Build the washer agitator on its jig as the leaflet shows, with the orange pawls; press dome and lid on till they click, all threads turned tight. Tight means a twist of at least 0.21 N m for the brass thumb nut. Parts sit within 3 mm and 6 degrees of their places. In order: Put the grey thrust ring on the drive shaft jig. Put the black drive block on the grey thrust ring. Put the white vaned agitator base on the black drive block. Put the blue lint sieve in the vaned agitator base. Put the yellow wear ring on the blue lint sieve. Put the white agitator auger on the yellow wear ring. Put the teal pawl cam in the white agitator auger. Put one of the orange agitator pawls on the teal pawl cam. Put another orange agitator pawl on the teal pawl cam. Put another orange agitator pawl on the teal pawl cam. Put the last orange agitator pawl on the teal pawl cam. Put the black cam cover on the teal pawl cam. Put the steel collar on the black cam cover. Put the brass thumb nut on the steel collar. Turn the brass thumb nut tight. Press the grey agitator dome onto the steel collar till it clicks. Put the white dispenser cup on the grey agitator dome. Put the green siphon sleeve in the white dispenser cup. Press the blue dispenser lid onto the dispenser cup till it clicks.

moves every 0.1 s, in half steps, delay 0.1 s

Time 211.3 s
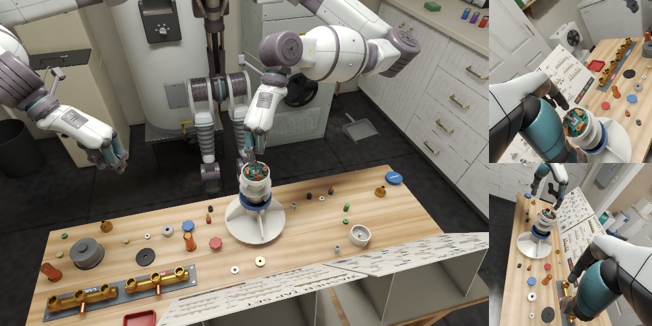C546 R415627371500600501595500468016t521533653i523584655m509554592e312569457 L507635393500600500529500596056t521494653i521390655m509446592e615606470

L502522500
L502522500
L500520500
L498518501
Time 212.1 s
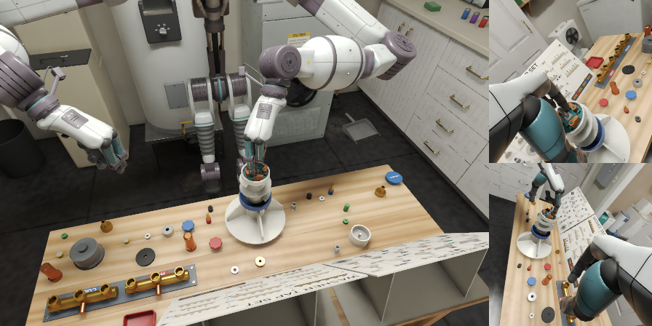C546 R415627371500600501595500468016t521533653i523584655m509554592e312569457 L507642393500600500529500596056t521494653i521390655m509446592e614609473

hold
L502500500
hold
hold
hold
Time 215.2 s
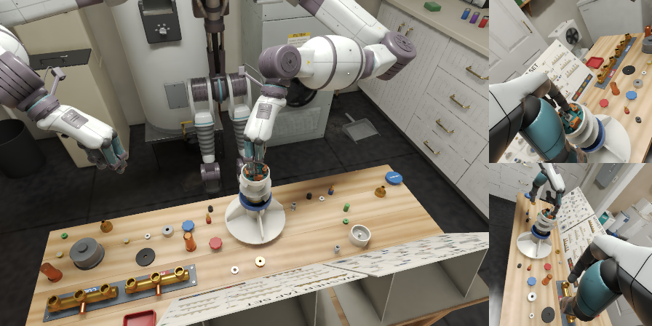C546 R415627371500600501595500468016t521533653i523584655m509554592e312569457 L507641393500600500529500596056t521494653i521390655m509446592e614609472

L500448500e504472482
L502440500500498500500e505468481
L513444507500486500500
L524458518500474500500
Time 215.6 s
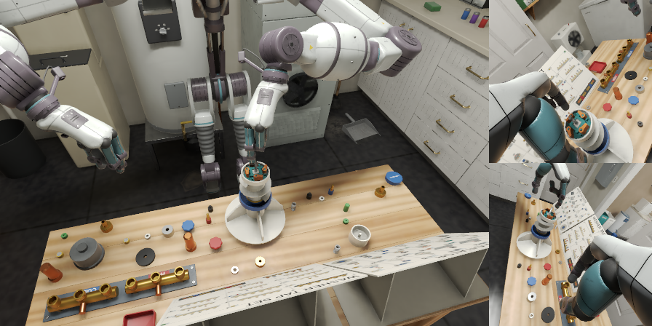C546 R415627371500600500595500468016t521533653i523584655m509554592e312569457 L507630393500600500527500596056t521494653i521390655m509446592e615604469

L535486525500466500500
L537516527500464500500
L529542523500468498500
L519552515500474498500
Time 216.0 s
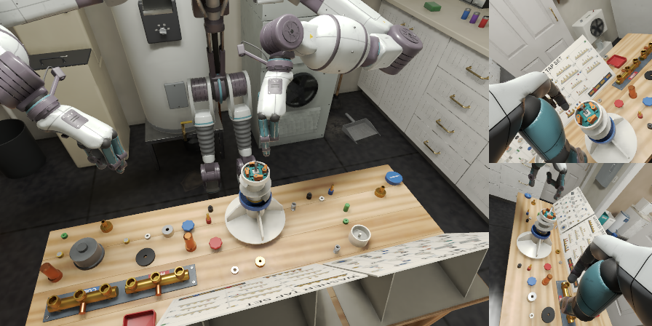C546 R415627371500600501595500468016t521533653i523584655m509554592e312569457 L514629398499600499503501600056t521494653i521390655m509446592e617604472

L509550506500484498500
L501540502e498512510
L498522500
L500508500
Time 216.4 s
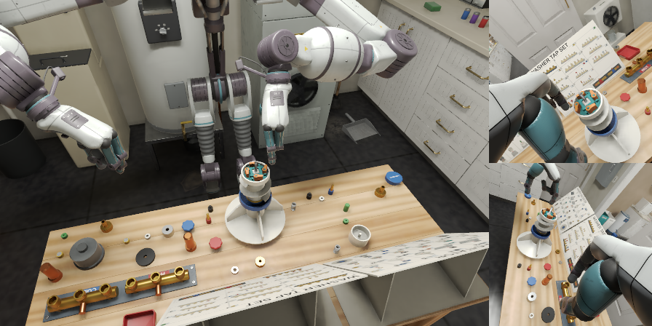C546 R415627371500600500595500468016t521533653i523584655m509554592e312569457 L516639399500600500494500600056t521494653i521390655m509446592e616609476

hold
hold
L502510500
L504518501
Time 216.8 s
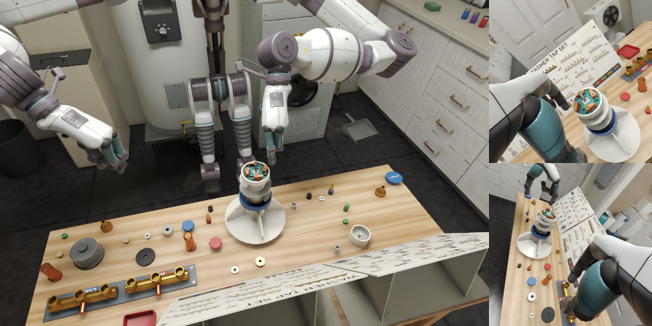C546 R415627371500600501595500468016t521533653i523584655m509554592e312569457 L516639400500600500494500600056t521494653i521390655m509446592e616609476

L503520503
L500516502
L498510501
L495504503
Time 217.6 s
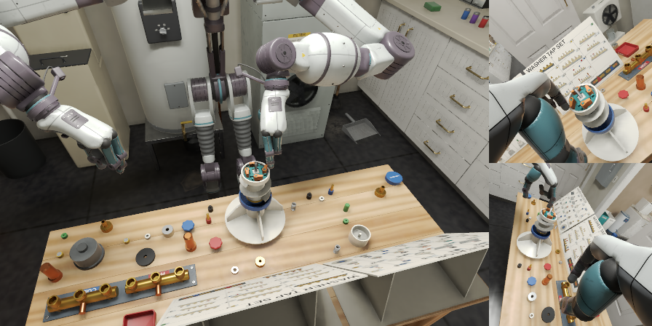C546 R415627371500600501595500468016t521533653i523584655m509554592e312569457 L515643400500600500494500600056t521494653i521390655m509446592e616611477

L497500503
hold
L502500499
L504500499
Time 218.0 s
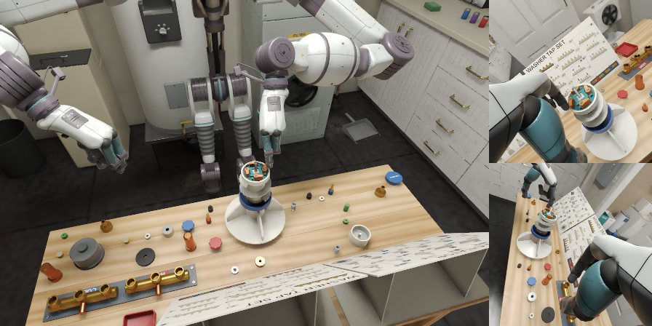C546 R415627371500600501595500468016t521533653i523584655m509554592e312569457 L515643401500600500494500600056t521494653i521390655m509446592e616611477

hold
L502500500
hold
hold
L498500501
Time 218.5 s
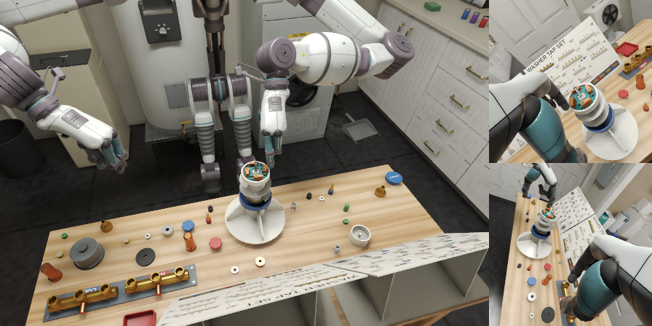C546 R415627371500600501595500468016t521533653i523584655m509554592e312569457 L515643401500600500494500600056t521494653i521390655m509446592e616611478

L496502501
L496502501
L496500501
hold
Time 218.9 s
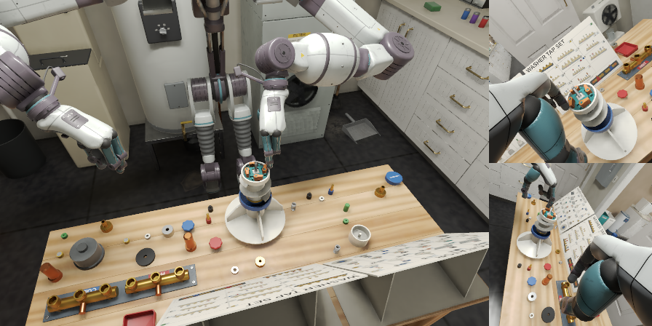C546 R415627371500600501595500468016t521533653i523584655m509554592e312569457 L515643401500600500494500600056t521494653i521390655m509446592e616612477

hold
L502500500
L504500501
L504500501
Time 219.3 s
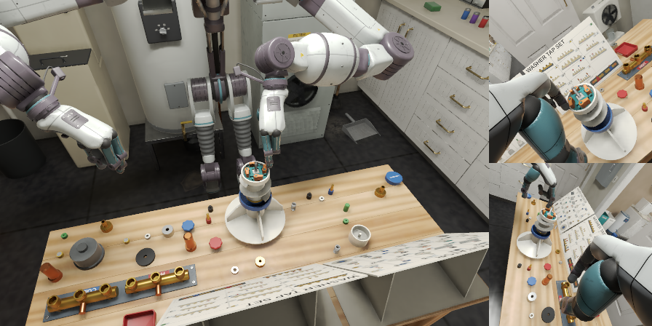C546 R415627371500600501595500468016t521533653i523584655m509554592e312569457 L515643401500600500494500600056t521494653i521390655m509446592e616612477

hold
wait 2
L498500500
hold
L496500499
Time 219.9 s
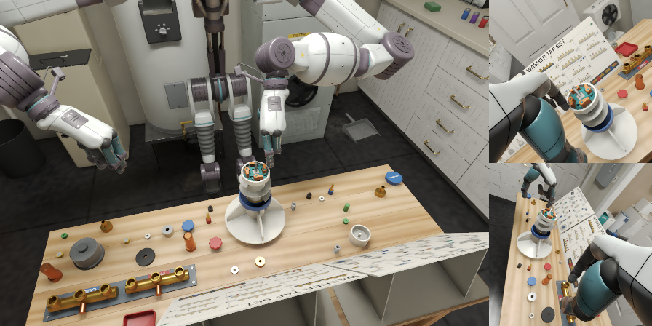C546 R415627371500600501595500468016t521533653i523584655m509554592e312569457 L515643401500600500494500600056t521494653i521390655m509446592e616612477

L496500499
hold
hold
L502500500
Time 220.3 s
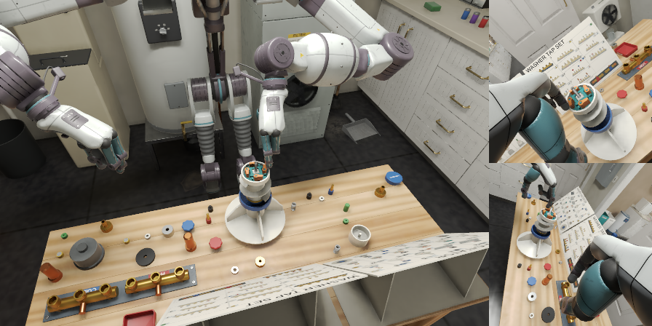C546 R415627371500600501595500468016t521533653i523584655m509554592e312569457 L514643401500600500494500600056t521494653i521390655m509446592e615612477

L504500501
hold
hold
hold
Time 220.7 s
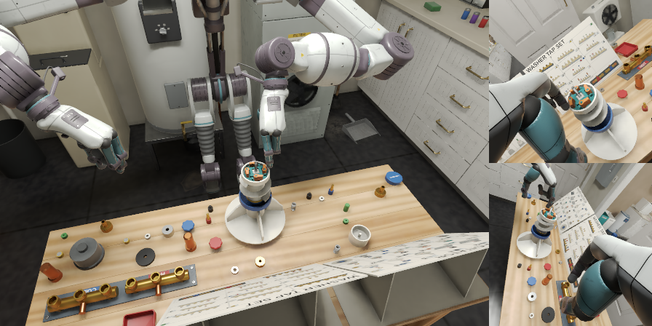C546 R415627371500600501595500468016t521533653i523584655m509554592e312569457 L515643401500600500494500600056t521494653i521390655m509446592e616612477

hold
L498500501
L496500501
L496500501
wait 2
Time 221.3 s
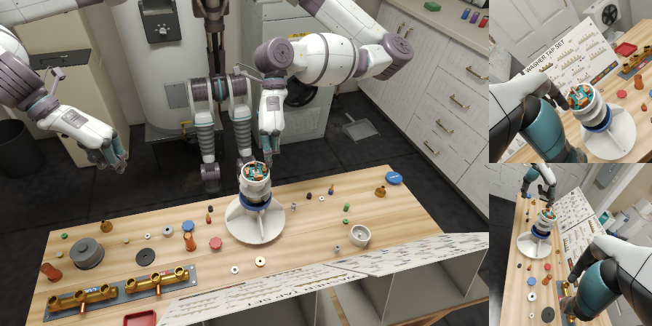C546 R415627371500600501595500468016t521533653i523584655m509554592e312569457 L514643401500600500494500600056t521494653i521390655m509446592e615612477

L502500500
L504500501
hold
hold
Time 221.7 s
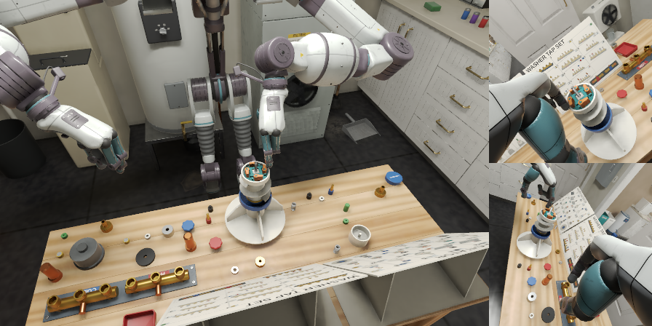C546 R415627371500600501595500468016t521533653i523584655m509554592e312569457 L514643402500600500494500600056t521494653i521390655m509446592e615612477

hold
Rt500499500i499502500
Rt500489502i499513502
Rt499473503i498527502
Rt500462500i499539498
Rt501465497i500530497
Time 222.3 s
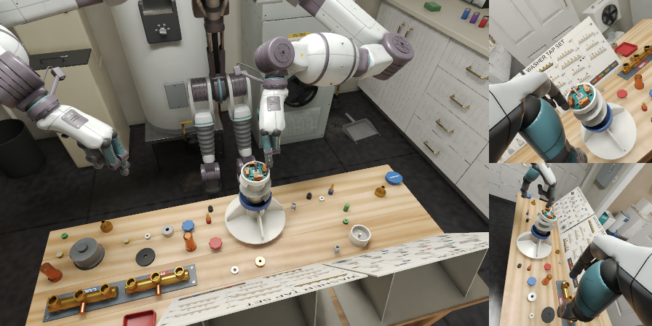C546 R415627371500600501595500468043t521515656i521603658m509554592e312569457 L514643402500600500494500600056t521494653i521390655m509446592e615612477

Rt501478496i501519496
Ri500508498
Rt500496499
hold
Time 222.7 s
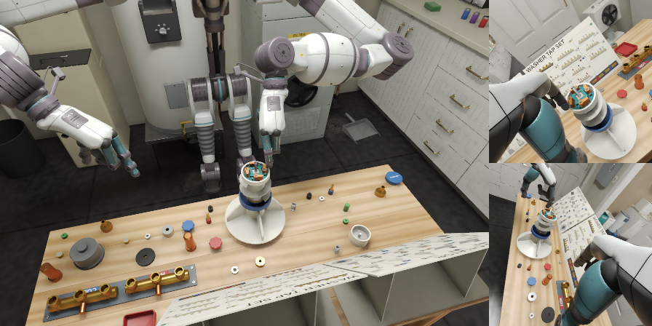C546 R415627371500600501595500468084t522486652i522628653m509554592e312569457 L514643402500600500494500600056t521494653i521390655m509446592e615612477

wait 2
R501504496t500505501i500496501 L500490500
R504512491500502500500t500509501i500493501 L500472500
R506532485500504500500t500511501i500491501 L510456500500502500500e514472493
R509558480500504500500t500512501i500493499 L528448503500508500500
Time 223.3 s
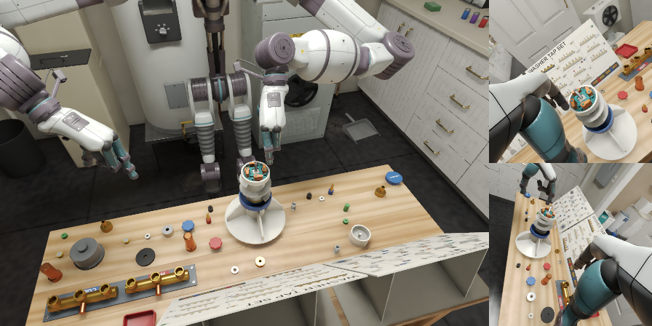C546 R415630369500600501594500466072t522493653i522617656m509554592e313571456 L515638402500600499495501600056t521494653i521390655m509446592e616609476

R510580476500506500500i500496498e513526480 L556452507500516500500
R512590474498508500500i500497498 L586464512502524500500
R510592474498510501500t500502498i500496499 L608472513502530500500
R512596474498512501500t500505499i500493500 L614478515500536502500
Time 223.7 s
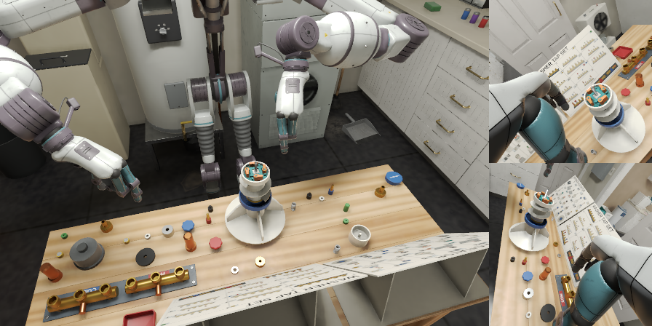C546 R417646364501600501593500462061t522502654i522612655m509554592e315576452 L528630403501600500508500600056t521494653i521390655m509446592e626600485

R510596474498512501500t500508500i500490496 L609484516500538502500
R508598475498512500500t500509498i501490490 L604488512501540502500
R506598475498510500500t500510493i500495494 L602490510501540502500
R508600473498510501500t501510487i501496492 L604494511501538502500
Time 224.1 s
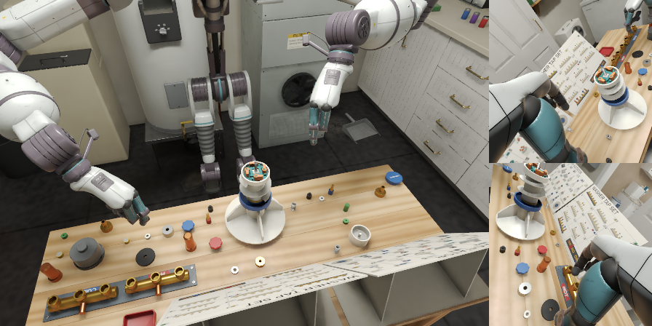C546 R419669358500600501589500454043t522513651i522599647m509554592e321588448 L554627407501600500539500592056t521494653i521390655m509446592e640581516

R510598476498510501500t501507497i500497499 L608494513501538502500
R509598478498510501500t500510504i502486493m500500497e529544482 L612496514500538502500
R507592481498508500500t500498502i500500497m500500501 L610498514500534502500
R504580484498506500500t500501494i500502500m500500501 L603502514502528500500
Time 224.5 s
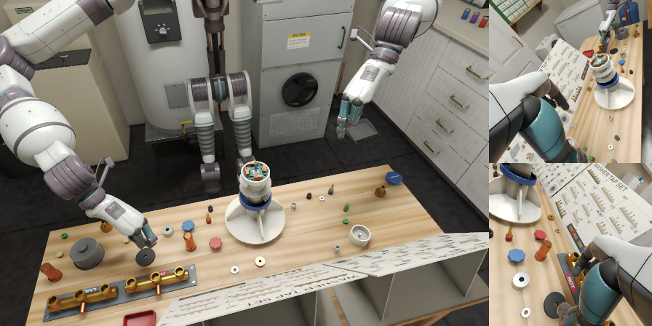C546 R421690353500600500586500448029t522523649i524589641m509554591e327598444 L576625410500600499562501578056t521494653i521390655m509446592e643571531

R502564492t500507494i500498501m500500499 L584506512502520500500
R501546496t501517494i502485497m500499496 L558510508502512500500
R498528500t500497496i500502498m500500501 L532508505502506500500
Rt500496500i500503500m500500501 L512504503
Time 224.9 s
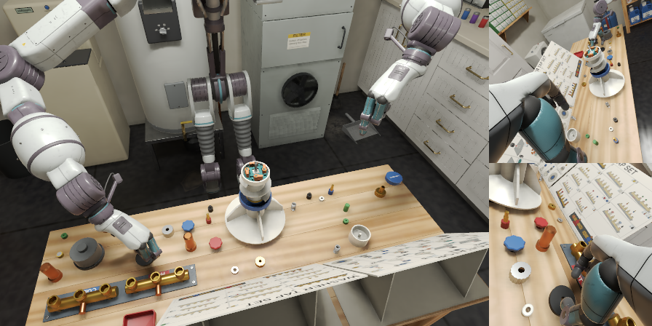C546 R421701352500600500585500447017t523532641i525585641m509553590e330604443 L590627412499600500571500571056t521494653i521390655m509446592e643568535

R500502500t500488499i499512501m500501503 L504500501500500498500
Ri499505500
Rt499497498
R498500500
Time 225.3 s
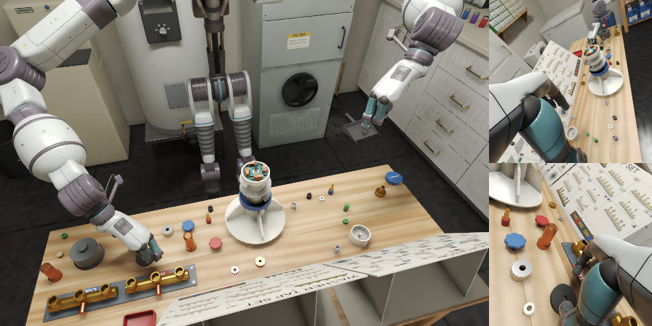C546 R421701352500600500585500447034t523520641i523596642m509554593e330604443 L590627412500600500571500571056t521494653i521390655m509446592e643568535

R496502501t500499499
R491504502
R491506504
R493508504
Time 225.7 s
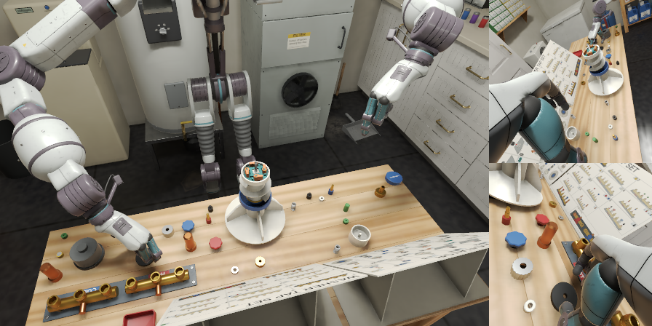C546 R420701352500600500585500447035t523520640i523596642m509554593e330604444 L590627412500600500571500571056t521494653i521390655m509446592e643568535

R497510503
R498510501
R500510500
R500510500
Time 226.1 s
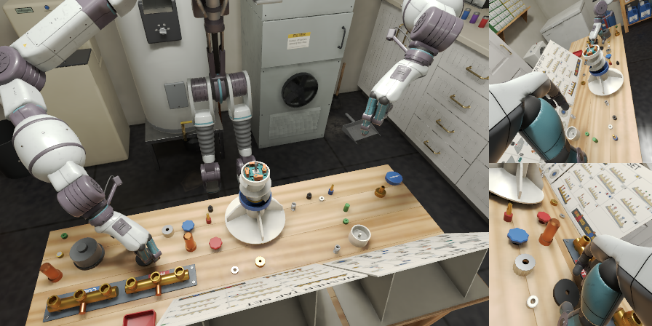C546 R419703353500600500585500447035t523519640i523596642m509554593e330604444 L590627412500600500571500571056t521494653i521390655m509446592e643568535

R500510500
R500510500
R500510500
R500510500
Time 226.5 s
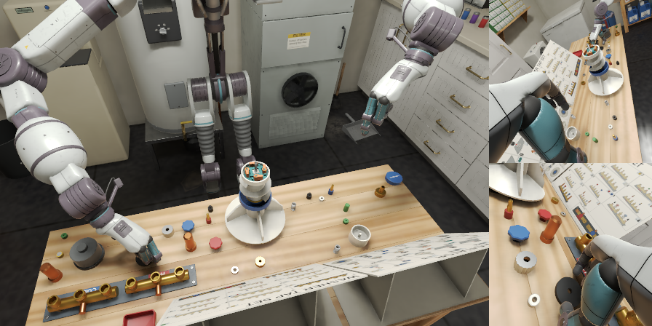C546 R419706353500600500585500447035t523519640i523596642m509554593e331605444 L590627412500600500571500571056t521494653i521390655m509446592e643568535

R500510498
R500512498
R500512500
R500510500
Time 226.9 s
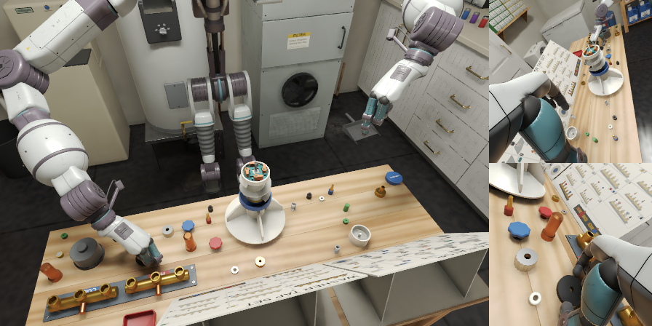C546 R419708353500600500585500447035t523519640i523596642m509554593e331606444 L590627412500600500571500571056t521494653i521390655m509446592e643568535

R500510500
R500500500
Rt499500501
hold
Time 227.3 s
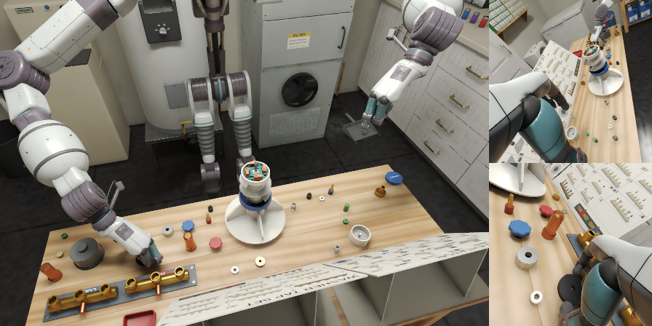C546 R419709353500600500585500447035t523519639i523596641m509554593e332607444 L590627412500600500571500571056t521494653i521390655m509446592e643568535

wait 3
R500504500t500501499i500499499
R500506500t501505493i501496493
Ri501495494
Rt501505495i501496496
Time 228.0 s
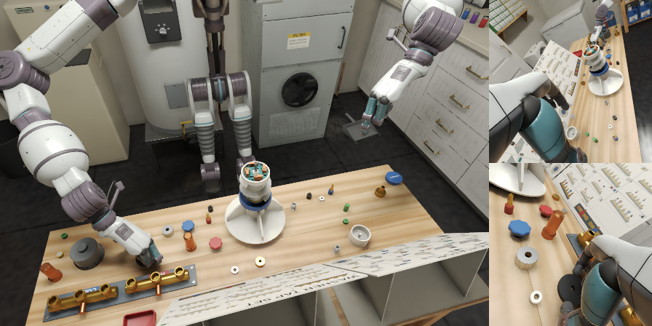C546 R419709353500600500585500447031t523522636i524593637m509554593e332607444 L590627412500600500571500571056t521494653i521390655m509446592e643568535

Rt500500503i500499502
Rt499502503i500497501m500500497
Ri500496501m500499496
Rt500503499i501497498
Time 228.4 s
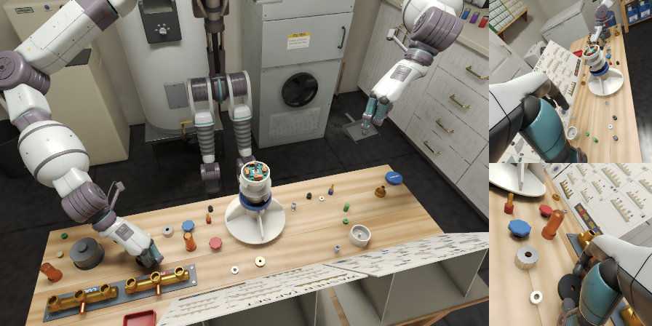C546 R419709353500600500585500447029t523524637i524593638m509554591e332607444 L590627412500600500571500571056t521494653i521390655m509446592e643568535

Rm500500497
Rm500501497
R500500500t500502500
R500488500
